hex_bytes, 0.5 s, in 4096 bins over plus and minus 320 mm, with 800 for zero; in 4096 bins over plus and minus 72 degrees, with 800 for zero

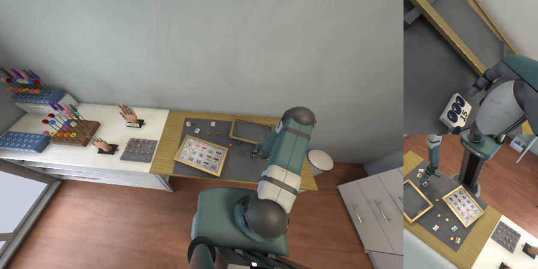R 422 933 464, 12 99 -4, 34 0 94, 35, tips 15 12 124, 15 81 126, 6 43 74. Base. Camera 967, 0 83 56, 100 0 0

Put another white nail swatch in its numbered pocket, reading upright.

8067FC8287FC80E821C258008138008007E7801800800800800800800
